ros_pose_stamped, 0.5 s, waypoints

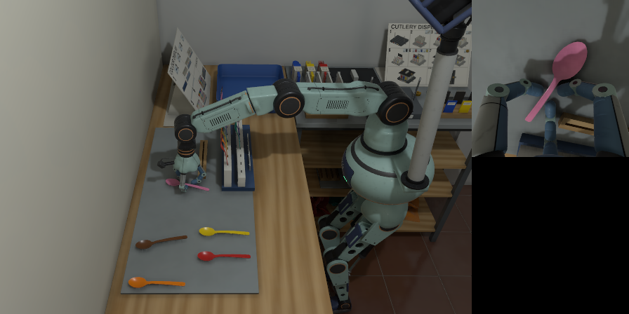R 689 121 860, 2 4 -100, -23 -97 -5, 24, tips 0 -20 133, 18 10 132, -17 10 133. Base. Camera 531 1266 1973, -1 -76 -65, -100 0 2
pose: {position: {x: 0.6887, y: 0.1206, z: 0.8596}, orientation: {x: -0.993, y: 0.114, z: -0.006, w: 0.022}}
gripper: {position: 0.0244}
thumb: {thumb_x: 0.0000, thumb_y: -0.0201, thumb_z: 0.1328}
index: {index_x: 0.0176, index_y: 0.0101, index_z: 0.1323}
middle: {middle_x: -0.0173, middle_y: 0.0103, middle_z: 0.1328}
base: {forward: 0.0000, left: 0.0000, turn_left: 0.000}

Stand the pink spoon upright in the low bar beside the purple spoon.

pose: {position: {x: 0.6886, y: 0.1206, z: 0.8567}, orientation: {x: -0.994, y: 0.109, z: -0.007, w: 0.024}}
gripper: {position: 0.0093}
thumb: {thumb_x: 0.0000, thumb_y: -0.0147, thumb_z: 0.1328}
index: {index_x: 0.0103, index_y: 0.0060, index_z: 0.1323}
middle: {middle_x: -0.0095, middle_y: 0.0053, middle_z: 0.1325}
base: {forward: 0.0000, left: -0.0006, turn_left: 0.000}
